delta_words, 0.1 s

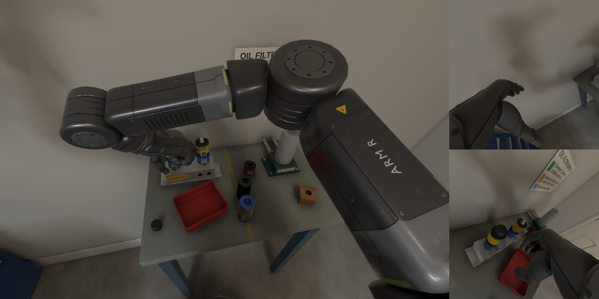R -115 355 304, 1 100 1, 78 -2 63, 39, tips 15 20 124, 24 74 125, 6 74 126, -10 40 66, -22 39 60. L -447 120 243, 0 100 0, 21 0 -98, 96, tips 15 12 123, 21 -106 124, 4 -106 125, -13 -107 122, -28 -104 102. Base. Head -12 38. Camera 1308, 2 70 71, 100 -3 0

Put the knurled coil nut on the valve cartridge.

R left 14 down 10 near 23 tipnear 1 ccw 10 open 1t500500500i500500500m500500500r500500500l500500500 L near 1 B500500500
